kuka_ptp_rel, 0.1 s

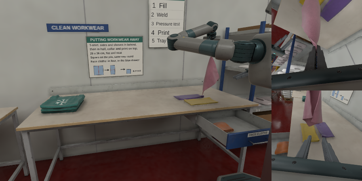R joints 56 71 -72 119 127 -29 -60, 543 -188 1015, 28 87 -40, 95 -31 0, 37. L joints 99 37 -70 120 85 -81 -136, 584 54 1228, 44 -39 -81, 66 75 -1, 3. Torso joints 744. Base. Camera -725 997 1285, 95 -19 -24, -20 -98 -2

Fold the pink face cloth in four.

R: PTP_REL {A1 0.08, A2 -0.63, A3 0.44, A4 -0.79, A5 0.78, A6 -1.34, A7 -0.84}
L: PTP_REL {A1 -0.05, A2 0.07, A3 0.08, A4 -0.07, A5 0.29, A6 0.10, A7 -0.54}
L: GRIP(4.0)
